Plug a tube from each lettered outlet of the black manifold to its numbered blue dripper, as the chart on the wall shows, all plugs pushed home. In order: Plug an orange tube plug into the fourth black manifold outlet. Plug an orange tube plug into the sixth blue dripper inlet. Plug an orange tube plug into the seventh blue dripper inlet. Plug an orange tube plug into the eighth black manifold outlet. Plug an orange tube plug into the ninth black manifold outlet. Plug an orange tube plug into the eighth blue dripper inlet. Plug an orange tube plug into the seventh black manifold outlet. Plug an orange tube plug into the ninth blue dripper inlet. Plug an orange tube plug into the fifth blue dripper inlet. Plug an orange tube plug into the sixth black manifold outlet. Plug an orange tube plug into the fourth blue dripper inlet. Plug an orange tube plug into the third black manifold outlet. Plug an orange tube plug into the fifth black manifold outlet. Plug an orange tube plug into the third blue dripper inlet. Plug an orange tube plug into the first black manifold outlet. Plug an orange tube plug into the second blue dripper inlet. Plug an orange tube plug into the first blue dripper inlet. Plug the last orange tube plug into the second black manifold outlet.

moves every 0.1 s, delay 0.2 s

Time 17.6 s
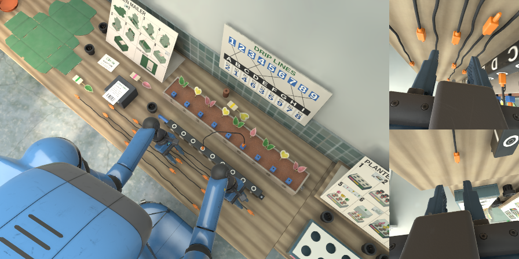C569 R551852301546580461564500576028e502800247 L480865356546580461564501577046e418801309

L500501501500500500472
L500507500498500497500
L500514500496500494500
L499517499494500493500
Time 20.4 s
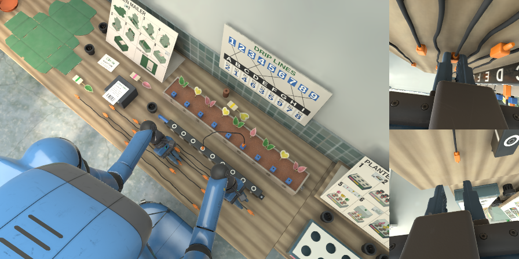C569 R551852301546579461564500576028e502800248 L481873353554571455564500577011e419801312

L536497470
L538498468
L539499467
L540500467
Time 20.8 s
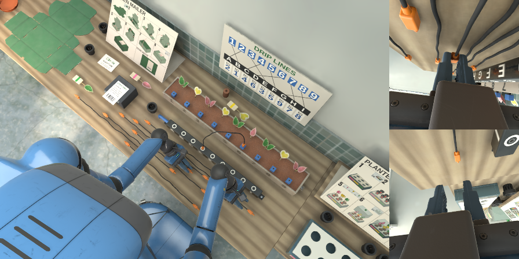C569 R551851301546579461564500576028e502800248 L497871340554571455564500577011e419801307

L539500467
L537500469
L534502473
L526505479
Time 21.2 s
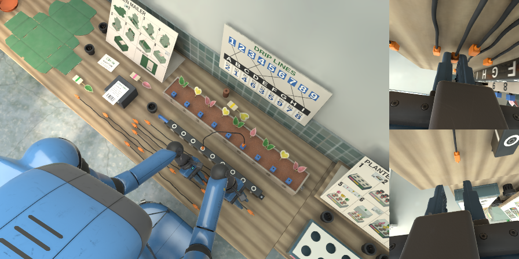C569 R551851301546579461564500576028e502800248 L512871327554571455564500577011e421801307

L517507486
L510505493
L504503497
L501502499
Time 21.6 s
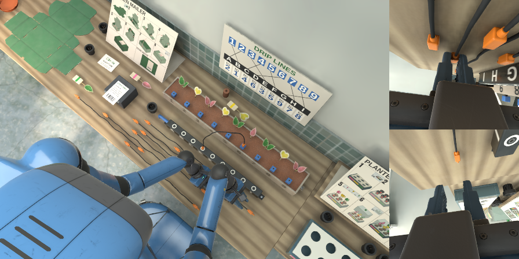C569 R551852301546579461564500576028e502800248 L522873318554571455564500577011e426801308

hold
hold
L500499500500500500513
hold
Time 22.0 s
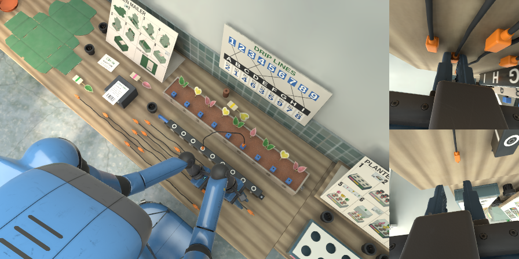C569 R551851301546579461564500576028e502800248 L523874318554571455564500577011e427801308

hold
hold
hold
L500500500
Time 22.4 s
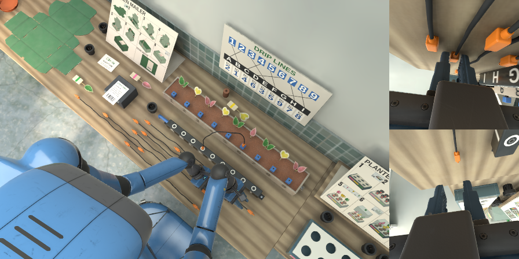C569 R551852301546579461564500576028e502800248 L523874318554571455564500577024e427801308

L499499500
L497495503
L493489506501501500500
R498500501 L487482511502504499500
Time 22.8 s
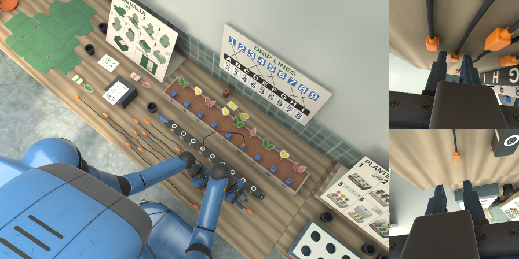C569 R551852301546579461564500576028e502800248 L522873319554571455564500577024e426801308

R496500503501500501500 L481476515504509498500
R493500505 L478475519507515497500
R491501506 L476477521510520497500
R490501507501499501500 L475480522513523497500
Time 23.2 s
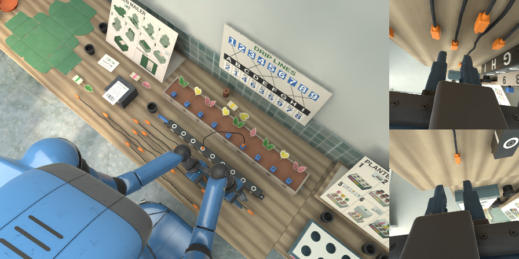C569 R550852302546580461564500576028e502800248 L516865324551572453571495570024e423801307

R490501507 L475482522514525497500
R490501507 L475485521515525498500
R489501507 L475486522516524498500
R489501506 L474488522516524499500
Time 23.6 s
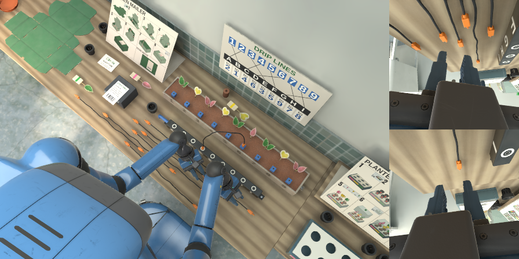C569 R546852305545581463564500577028e501800249 L505856334539579452590480539024e422801308

R490501506 L474490522516524500500
R490501506 L474491523516524500500
R490501506 L474492523515525500500
R489501506 L474494523514525501500
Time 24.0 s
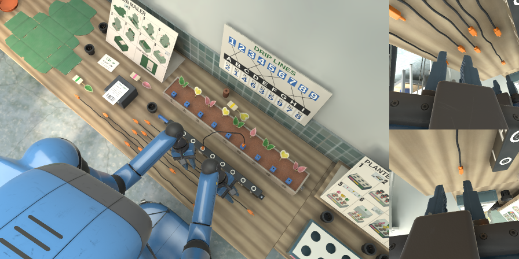C569 R541853308545581463564500577028e501799252 L492851345523590463596473495024e422801309

R489502505 L473495523514525502500
R490502505 L473497523514525503500
R490502506501500500518 L473498523513526504522
R490502506 L472499523511526505500
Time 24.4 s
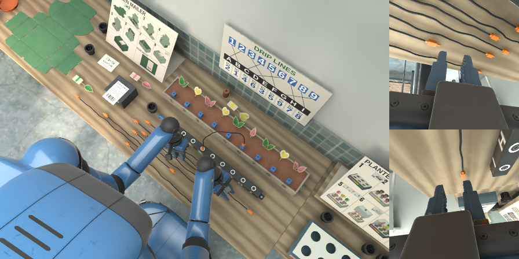C569 R536854311545581463564500577028e500799254 L480849355510597477587480455024e421801309

R490503505 L472501523510526505500
R490503505 L473502523509527506500
R490504505 L473503523508527508500
R491504505 L474505523506527509500
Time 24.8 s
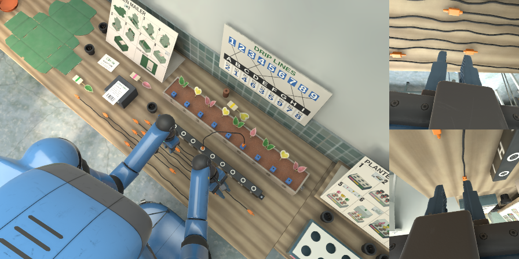C569 R532855313546581463564499577033e499799255 L469849364498599489567493426024e421801309

R492504504 L475506522505527510500
R492504504 L476507521504526511500
R492505503 L476509520504526511500
R493506503 L477510519503526512500
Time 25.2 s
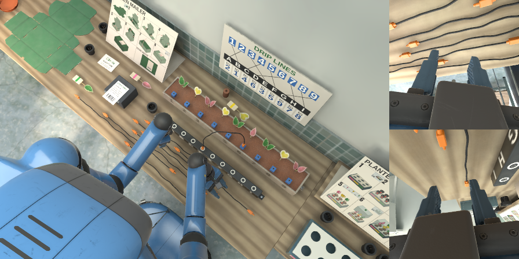C569 R528857315546581463564499577046e498798258 L457851375481598503527508404046e420801309

R494507503 L478510517502525513500
R494507502 L480511516501525514500
R495507502499500500500 L482513515501525514500
R496507502 L484514515501525514500
